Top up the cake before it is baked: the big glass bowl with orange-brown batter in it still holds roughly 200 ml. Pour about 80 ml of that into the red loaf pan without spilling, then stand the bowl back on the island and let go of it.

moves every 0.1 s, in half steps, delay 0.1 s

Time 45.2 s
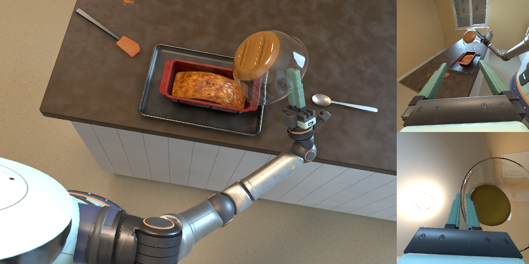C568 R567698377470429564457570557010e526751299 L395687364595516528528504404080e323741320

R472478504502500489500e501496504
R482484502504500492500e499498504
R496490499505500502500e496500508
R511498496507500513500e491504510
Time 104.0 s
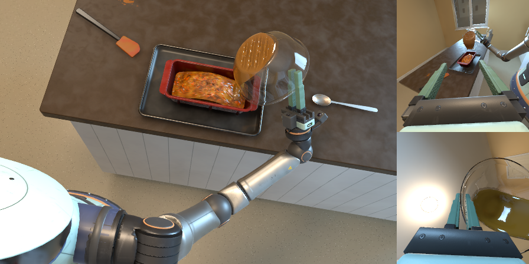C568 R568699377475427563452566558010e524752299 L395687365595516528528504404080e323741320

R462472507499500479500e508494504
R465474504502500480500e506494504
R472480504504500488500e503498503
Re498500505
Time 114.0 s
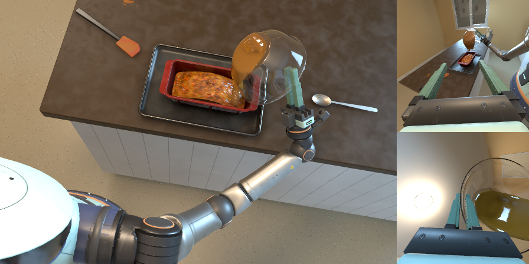C568 R564696377468431565459572557010e525752298 L395687364595516528528504404080e323742320

R475480502503500490500e501498504
R489486498504500499500e498500505
R507498495505500509500e492504507
R521504493507500519500e487506511
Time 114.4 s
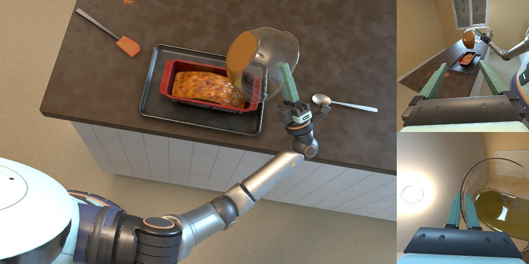C568 R560694377462434565466576556010e526752297 L395687364595516528528504404080e323741320

R532512493507500527500e483506512
R535514492508500529500e481506513
R533514492509502526500e483506512
R527510493509500525500e485506512
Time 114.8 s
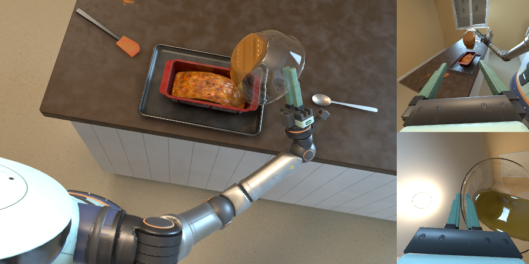C568 R567698376474428564454567558010e523753298 L395687364595516528528504404080e323741320

R514504497e489504510
R501494497505500507500e495502510
R485484501502500495500e500498506
R473476503502500487500e505496502
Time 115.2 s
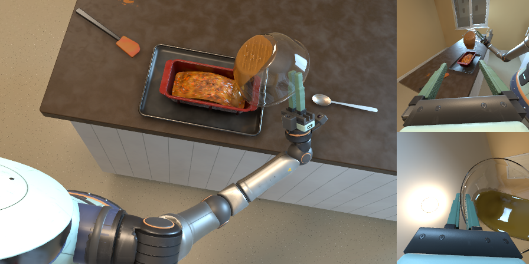C568 R569699375478425563450564558010e523753298 L395687364595516528528504404080e323741320

R464470506502500480500e507494502
R460470508501500478500e508494504
R466476506500500483500e505496502
R477482502503500490500e501498504
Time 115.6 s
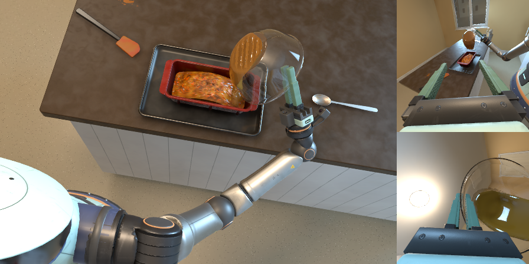C568 R562695377465433565462574556010e526752297 L395687365595516528528504404080e323741320

R489488500504500499500e496500506
R506494498505500509500e493502509
R521504495507500519500e487504511
R533512492509500526500e483506512
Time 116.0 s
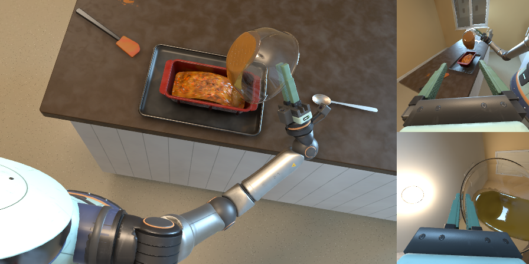C568 R561694377464433565463574556010e525752297 L395687364595516528528504404080e323741320

R535514492510500528500e481508513
R535514492508502529500e481508513
R525510493508500523500e484506510
R516506497506500517500e489504510
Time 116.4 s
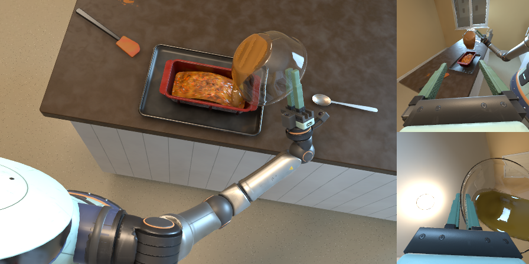C568 R569699375477426563451565558010e523753298 L395687364595516528528504404080e323741320

R500494500504500505500e494500508
R485484501502500495500e499498504
R472476504502500487500e505496502
R465470504502500480500e507496502
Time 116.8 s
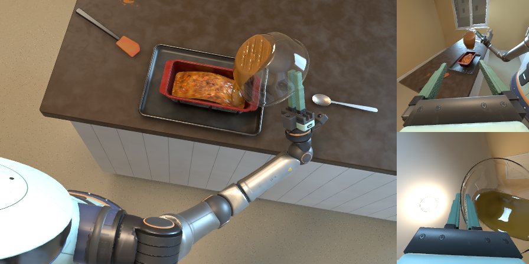C568 R568698376475427563452566558010e524753298 L395687364595516528528504404080e323741320

R463470504502500480500e508494504
R466474506500500483500e506496504
R476482504501500491500e502498506
R490488501504500499500e498500507
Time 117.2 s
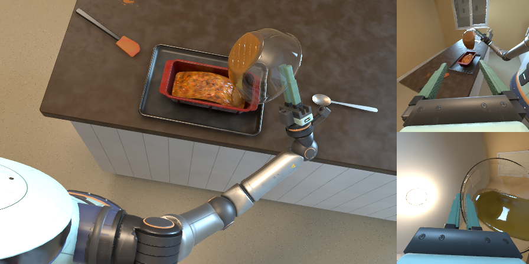C568 R561694377463434566465575556010e526752297 L395687364595516528528504404080e323741320

R508498497505500509500e493502509
R521504495509500518500e487504511
R531510491509500526500e483506512
R535514492508500529500e481508513
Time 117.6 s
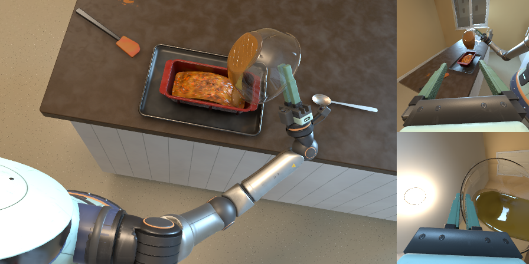C568 R563695377467431564460572557010e525752298 L395687364595516528528504404080e323741320

R533514492507500527500e483506512
R528512494509502525500e485506512
Re488504508
R499494498504500505500e494500508
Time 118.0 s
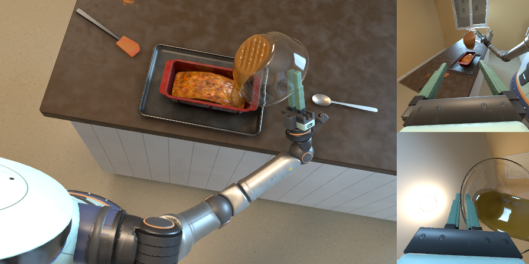C568 R570700375479425562450563559010e523754298 L395687364595516528528504404080e323741320

R485484501502500495500e500498506
R473476503502500487500e506496504
R465472504500500481500e508496504
R462470505501500478500e510494503
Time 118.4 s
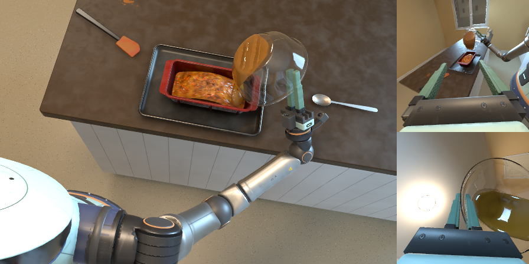C568 R566697376472429564456569557010e525753298 L395687365595516528528504404080e323741319

R466476506503500484500e506496504
R476480504503500490500e502498506
R489488500e498500507
R505496496505500509500e493502509
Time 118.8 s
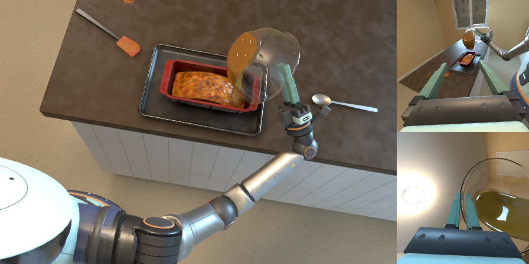C568 R560694377462435566466576556010e526752297 L395687364595516528528504404080e323741320

R521504495507500519500e487504511
R532510493509500525500e485506512
R523506494507500521500e487504511
Re492502507
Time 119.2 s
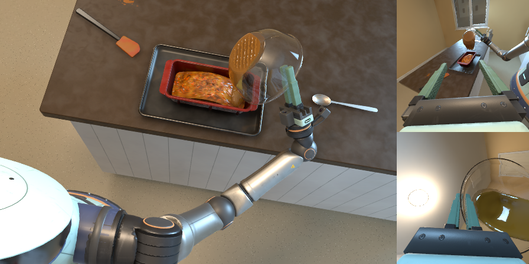C568 R565696376469430564458570557010e525753298 L395687364595516528528504404080e323741320

Re494500508
Re494502508
Re495500510
Re494502508
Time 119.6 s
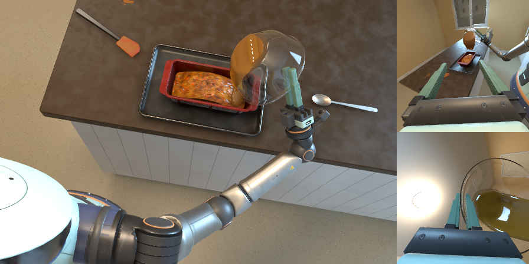C568 R565697376470429564457570557010e524753298 L395687364595516528528504404080e323741320

Re496500508
Re494500508
R510500499506500511500e491500510
R526510495508500523500e485504512
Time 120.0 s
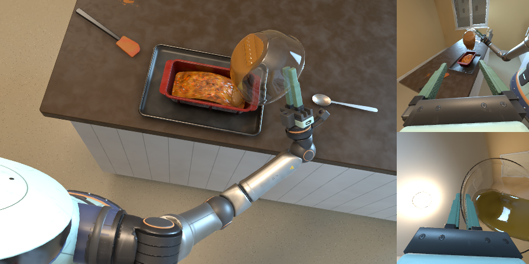C568 R565697376471429564457570557010e524753298 L395687364595516528528504404080e323741320

R525512493508500523500e485506512
R518508496506500517500e487504511
R504494499505500507500e494502508
R490484501504500499500e498500505
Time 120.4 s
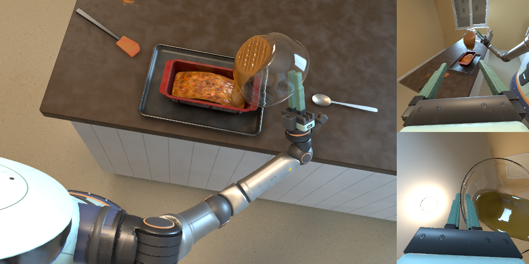C568 R570700375478425563449563558010e523753298 L395687364595516528528504404080e323741320

R475476502502500489500e503496503
R465472504500502481500e507496502
R462472505500500481500e507496502
R464474506502500482500e506496504
